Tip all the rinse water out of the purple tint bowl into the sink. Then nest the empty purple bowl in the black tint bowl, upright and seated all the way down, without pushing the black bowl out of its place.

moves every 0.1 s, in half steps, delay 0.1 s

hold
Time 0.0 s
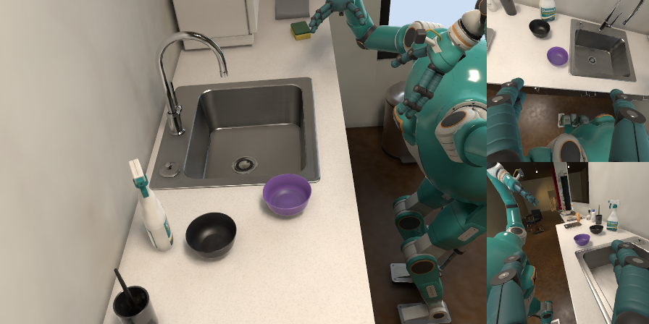C543 R547681590478515404403510524126t500425646i512574647m488574647e587739666 L567661474439577518507483598126t500575645i512426647m488426647e616664409

Lt500502499i500498499m500498499
Lt500510494i500490495m500490495
Lt500519488i500480489m500480489
Lt500523483i500476484m500476484
Lt500517485i500481486m500481486
hold
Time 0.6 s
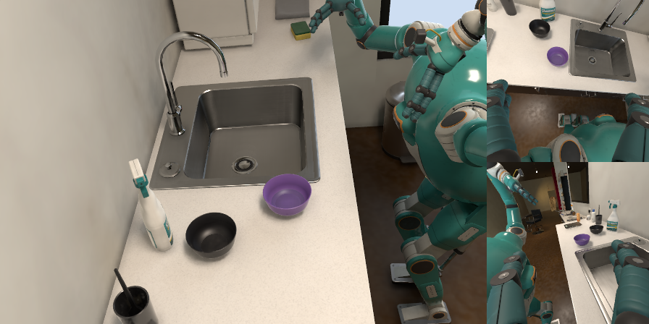C543 R547681590478515404403510524126t500425646i512574647m488574647e587739666 L567661474439577517507483598126t500596632i512405634m488405634e616664409

Lt500504496i500495496m500495496
hold
Lt500500501i500501501m500501501
L492506500t500495505i500506504m500506504
L480518500
L464532499498502500500t500495504i500505503m500505503
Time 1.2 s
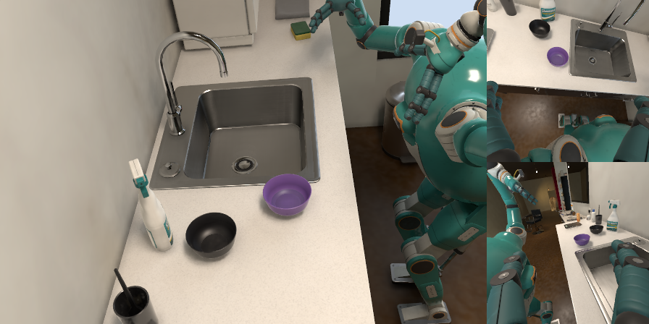C543 R547681590478515404403510524126t500425646i512574647m488574647e587739666 L565662474439577517506483598126t500599629i512401631m488401631e616664409

L448544499496502500500t500496503i500501501m500501501
L436556501496504500500t500489507i500507505m500507505
L428566501494504502500t500497502i500502501m500502501
L424570501492504502500t500492505i500507504m500507504
L422570501492504502500t500504498i500497498m500497498
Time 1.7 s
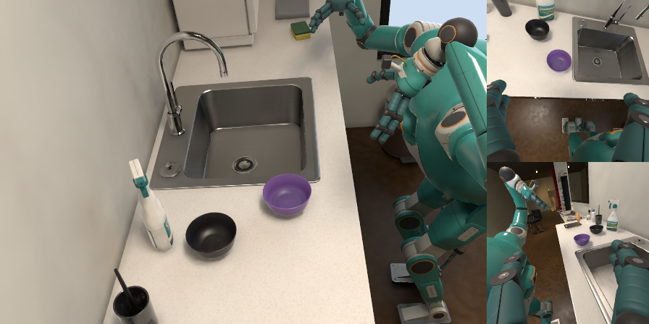C543 R547681590478515404403510524126t500425646i512574647m488574647e587739666 L549676474439578516510487599126t500590635i512408635m488408635e601672405

L424570501492506502500t500505497i500498498m500498498
L424572501492506502500
L426572501492504502500
L428574501492504502500
L430574501492504504500
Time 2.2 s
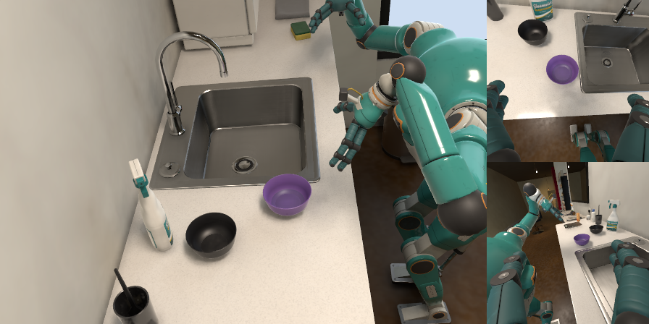C543 R547681590478515404403510524126t500425646i512574647m488574647e587739666 L529696474439578513514494599126t500595632i512406634m488406634e581686404

L430576501492504504500
L438572501494504502500
L446566501496504502500
L460552501
L476538502498500500500
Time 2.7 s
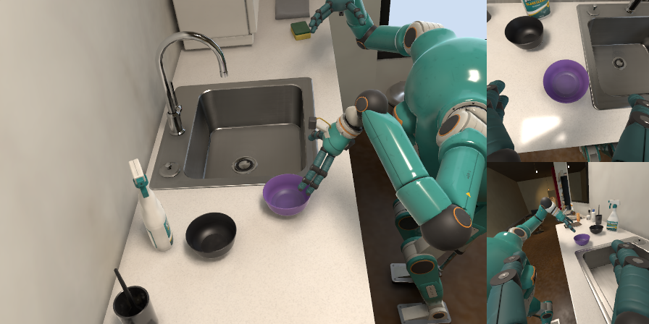C543 R547681590478515404403510524126t500425646i512574647m488574647e587739666 L512715475438578512518499598126t500595632i512407634m488407634e574698405

L488524502
hold
hold
hold
hold
L492514500t500494504i500506504m500506504
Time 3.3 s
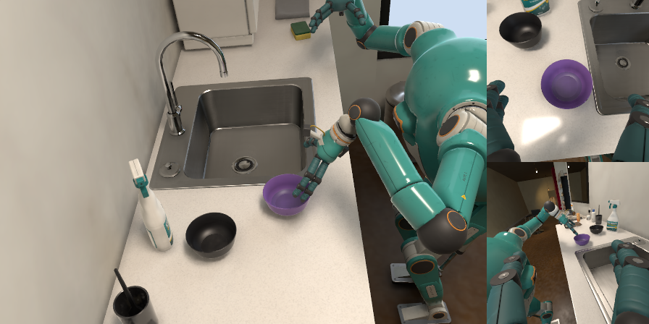C543 R547681590478515404403510524126t500425646i512574647m488574647e587739666 L510719475438578511518500598126t500595632i512407634m488407634e573701405

L482532502
L472554504t500495504
L466566506500500502500t500499501i500501501m500501501
L468564506t500491505i500508504m500508504
L474554504t500497501i500502501m500502501
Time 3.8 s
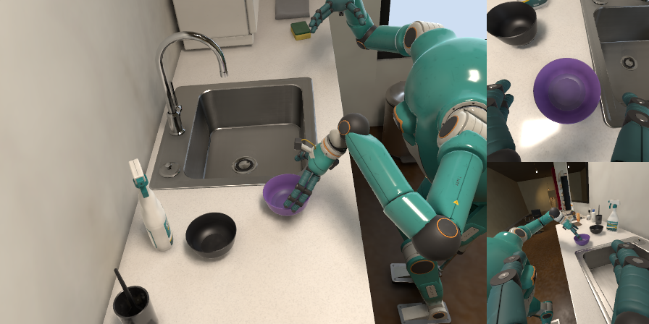C543 R547681590478515404403510524126t500425646i512574647m488574647e587739666 L503731476438578511518500598126t500589636i512412638m488412638e571708406

L480540504t500490505i500508504m500508504
L486528504t500501500i500499500m500499500
L492516502t500494504i500505503m500505503
Lt500506497i500495498m500495498
Li500496498m500496498
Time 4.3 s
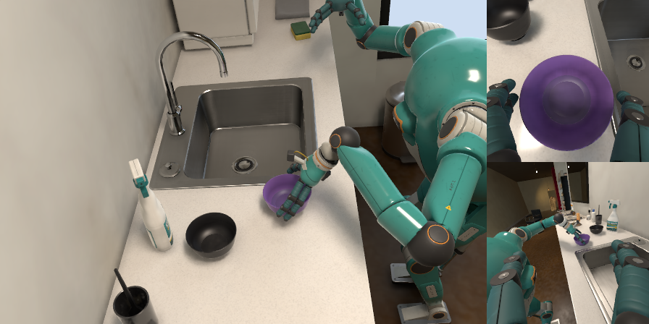C543 R547681590478515404403510524126t500425646i512574647m488574647e587739666 L499739477438578511518500598126t500581641i512418641m488418641e570714407

hold
Lt500497503i500504503m500504503
Lt500490507i500512507m500512507
Lt500488507i500512507m500512507
Lt500487505i500512505m500512505
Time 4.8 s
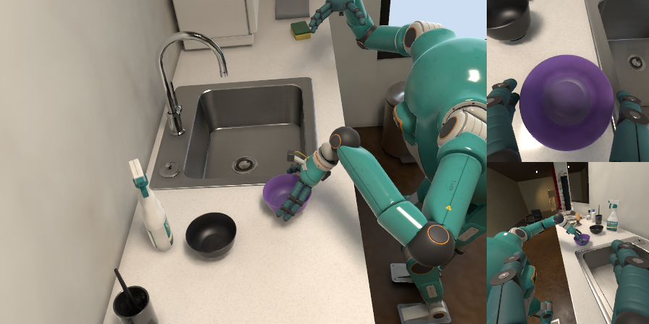C543 R547681590478515404403510524126t500425646i512574647m488574647e587739666 L499739477438577511518500598126t500581643i512421643m488421643e570714407

Lt500490502i500511502m500511502
Li500512501m500512501
Lt500503499i500501501m500501501
L500498500500502500500t500498501i500504502m500503502
Lt500489504i500509503m500507503
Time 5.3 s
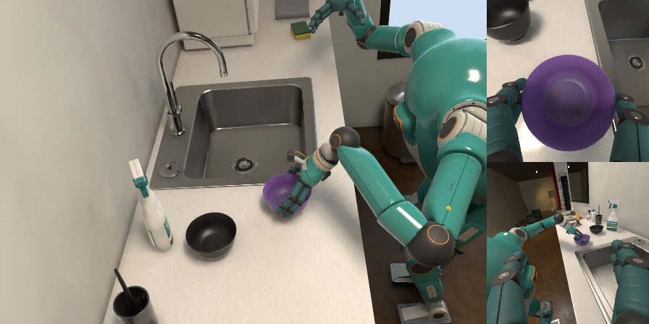C543 R547681590478515404403510524126t500425646i512574647m488574647e587739666 L499739477438577511518500598125t500574645i512431647m488431647e570714407

L500500500t500485505i500512504m500511504
Lt500482506i500516502m500515502
Lt500481506i500517502m500515502
hold
Lt500481505m500512501
